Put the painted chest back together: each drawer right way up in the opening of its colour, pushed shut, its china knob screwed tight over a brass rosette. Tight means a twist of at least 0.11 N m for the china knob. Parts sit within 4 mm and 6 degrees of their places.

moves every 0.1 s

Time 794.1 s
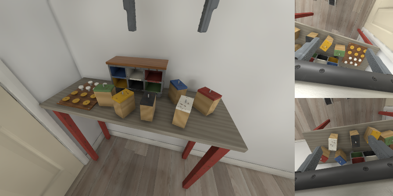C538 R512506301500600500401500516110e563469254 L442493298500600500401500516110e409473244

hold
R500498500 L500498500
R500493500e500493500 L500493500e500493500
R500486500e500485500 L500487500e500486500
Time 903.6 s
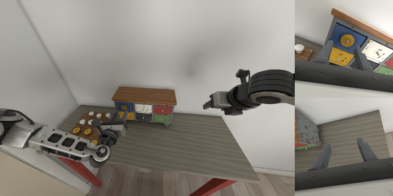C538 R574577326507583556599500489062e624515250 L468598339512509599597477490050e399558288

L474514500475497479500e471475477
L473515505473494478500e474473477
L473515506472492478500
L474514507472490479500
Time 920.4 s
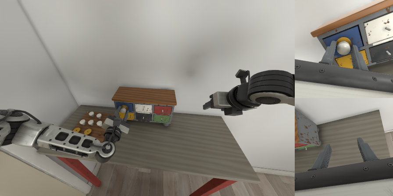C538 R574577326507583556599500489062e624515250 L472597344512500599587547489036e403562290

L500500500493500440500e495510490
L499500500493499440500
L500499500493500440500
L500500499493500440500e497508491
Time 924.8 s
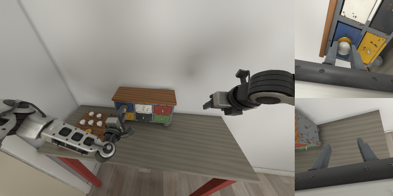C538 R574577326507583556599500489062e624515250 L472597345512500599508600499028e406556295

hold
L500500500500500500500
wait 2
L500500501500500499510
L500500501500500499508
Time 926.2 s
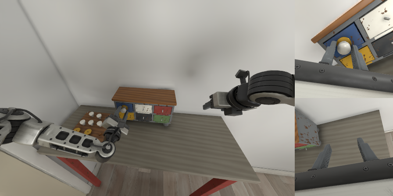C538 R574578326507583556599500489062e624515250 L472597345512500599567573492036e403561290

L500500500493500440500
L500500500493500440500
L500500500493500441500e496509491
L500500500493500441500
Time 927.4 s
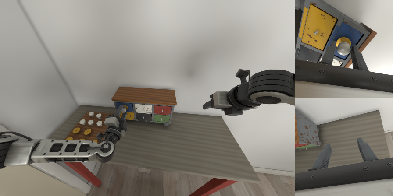C538 R574577326507583556599500489062e624515250 L472597345512500599462408504036e399573277

L500500500493500440500
L500500500493500440500
L500501499493500441500e499508491
L500500500493500441500
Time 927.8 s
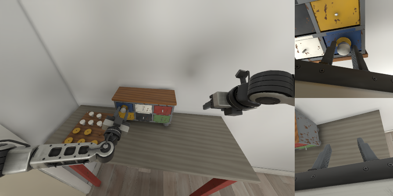C538 R574578326507583556599500489062e624515250 L472597345511500599405471511036e399577273

L500500500493500444487
L500500500496500464500e500504495
L500500500499500487500
hold
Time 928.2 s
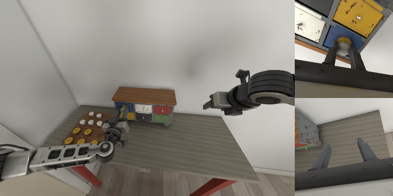C538 R574577326507583556599500489062e624515250 L472597345511500599404525511029e399579271

L500499500501500504500
L500499500503500525500
L500499500505500547500
L500500500507500558500e500491511
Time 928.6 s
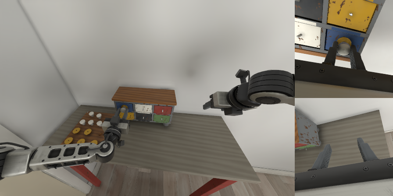C538 R574577326507583556599500489062e624515250 L472597345511501599401490511029e399577272

L500500500508500559500
L500500501507500560500
L500500500507500560500e501491510
L500500500507500560500
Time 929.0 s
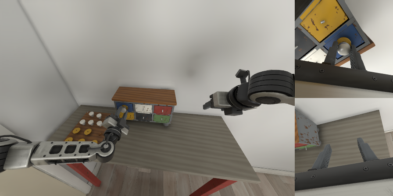C538 R574577326507583556599500489062e624515250 L472597345511500599437423507029e399574277

L500500501507500560500
L500500500507500559500e502491510
L500500500506500559500
L500500500506500560500
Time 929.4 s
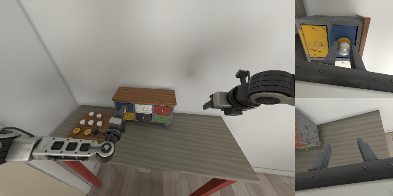C538 R574578326507583556599500489062e624515250 L472597345512500599530405496029e399570281

L500501500507500560500e503491511
L500501500507500560500
L500501501506500560500
L500501501506500560500e504490510
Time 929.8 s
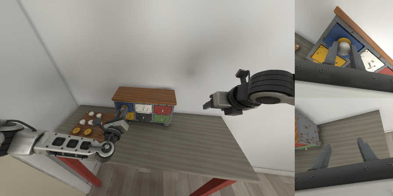C538 R574577326507583556599500489062e624515250 L472597345512499599593464489029e400566285

L500501501507500560500
L500501501507500560500e507489512
L500501500507499560500
L499501501507499560500
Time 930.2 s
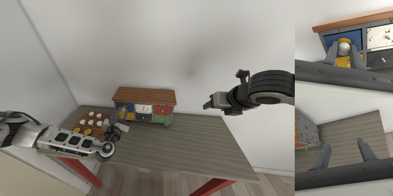C538 R574577326507583556599500489062e624515250 L472597345512500599591540489029e403562290

L499501501506500559500e507488511
L499501501506500559500
L499501501506500556500
L499501501504500536500e507492508
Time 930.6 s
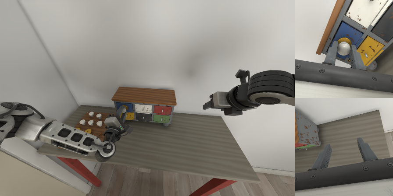C538 R574577326507583556599500489062e624515250 L472597345512500599518598498029e406557295

hold
hold
L499500501500499500500
hold
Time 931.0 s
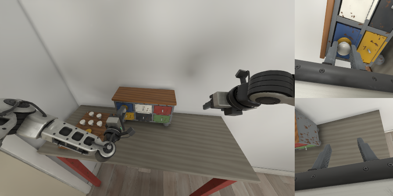C538 R574577326507583556599500489062e624515250 L472597345512500599505600499029e407556296

hold
L499500500500500499510
L499500500500500499507
hold
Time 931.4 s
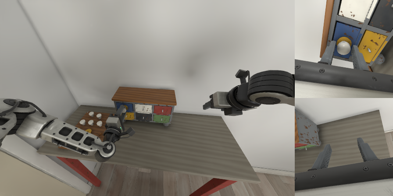C538 R574577326507583556599500489062e624515250 L472597345512500599505600499036e407556295

hold
L501500500500500495500
L501500500497500475500
L500500500494500453500
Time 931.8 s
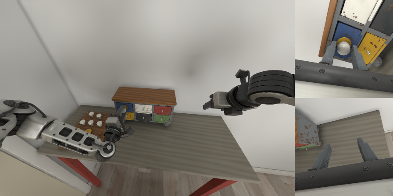C538 R574577326507583556599500489062e624515250 L472597345512500599521598498036e406557294

L499500500493500442500e492511489
L500500500493500441500
L500500500493500441500
L500500500493500440500e494511489
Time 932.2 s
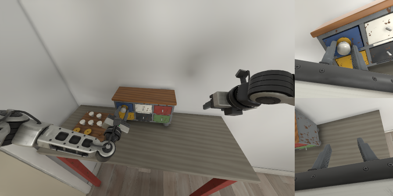C538 R574577326507583556599500489062e624515250 L472597345512500599587547489036e402562289

L500500500493500440500
L500500500493500440500
L500500500493500440500e497509491
L500500500493500441500
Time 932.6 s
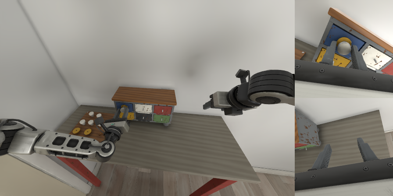C538 R574577326507583556599500489062e624515250 L472597345512500599595471489036e400566285

L500499500493499441500
L500500500493499440500e498509491
L500500500493500440500
L500500500493500440500
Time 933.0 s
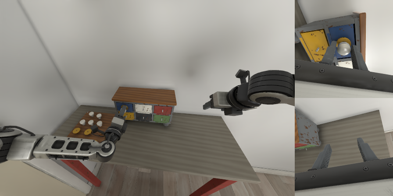C538 R574577326507583556599500489062e624515250 L472597345511500599538407496036e400570281

L500500499493500440500e498508491
L500500500493500440500
L500500500493500441500
L500501500493500441500e499508491
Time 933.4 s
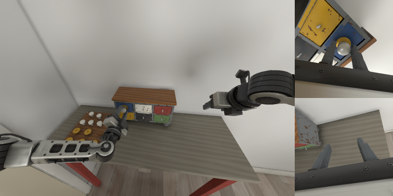C538 R574578326507583556599500489062e624515250 L472597345511500599443418507036e399574276

L500500500494500440500
L500500500493500440500e500507491
L500501499493500440500
L500500500494500444488
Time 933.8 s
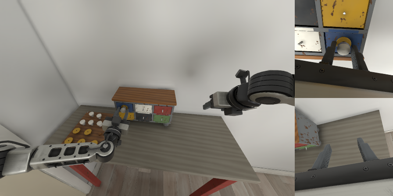C538 R574578326507583556599500489062e624515250 L472597345511500599401493511036e399578272

L500500500496500465500e500504496
L500500500498500487500
hold
L500500500501500504500
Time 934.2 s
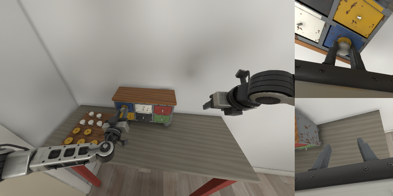C538 R574577326507583556599500489062e624515250 L472597345512500599404525511029e399579271

L500500500503500525500
L500500501505500547500
L500500501507500558500e499491511
L500500500507500560500
